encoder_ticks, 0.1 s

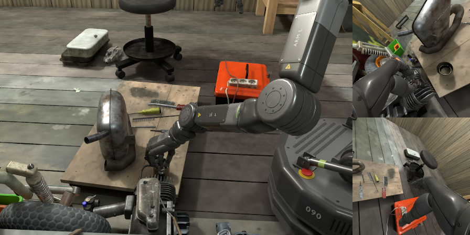R joints 116 19 -94 105 -132 85 -90, 603 6 603, 0 0 -100, 100 0 0, 96, tips 15 -12 123, 21 106 124, 4 106 125, -13 107 122, -28 104 102. L joints 4 41 -5 87 1 -38 69, 407 497 250, 0 -1 -100, -77 -64 1, 12, tips 15 -33 124, 24 -60 125, 6 -61 125, -10 -40 62, -22 -41 56. Torso joints 18. Camera -199 960 965, 62 -53 -58, -65 -76 0
3362,2262,975,3248,551,3012,1025,96,15,-12,123,21,106,124,4,106,125,-13,107,122,-28,104,102,2098,2517,1996,3039,2056,1614,2833,12,15,-33,124,24,-60,125,6,-61,125,-10,-40,62,-22,-41,56,18

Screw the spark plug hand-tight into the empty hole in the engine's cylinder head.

3362,2262,975,3247,550,3012,1026,96,15,-12,123,21,106,124,4,106,125,-13,107,122,-28,104,102,2179,2347,2092,3035,1922,1366,2974,12,15,-33,124,24,-60,125,6,-61,125,-10,-40,65,-21,-39,59,18
